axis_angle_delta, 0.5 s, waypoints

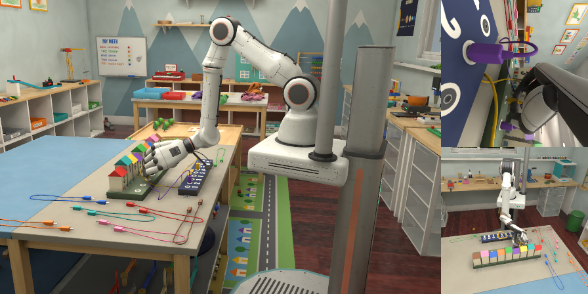R 623 169 808, 81 6 -58, 2 99 12, 0, tips 23 52 154, 26 81 157, 9 64 89, -14 61 79, -31 59 72. Base. Camera -274 1303 1338, 43 -86 -28, -89 -45 2

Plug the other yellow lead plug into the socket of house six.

position: 0.0 0.1 -0.1; rotation: -0.98 -0.21 -0.01 0.5; thumb: 0.5 2.9 -1.6; index: 0.6 -2.8 -1.9; middle: 0.0 -0.1 0.1; ring: -0.1 0.1 0.0; little: 0.1 0.0 0.1
base: 0.0 0.0 0.0
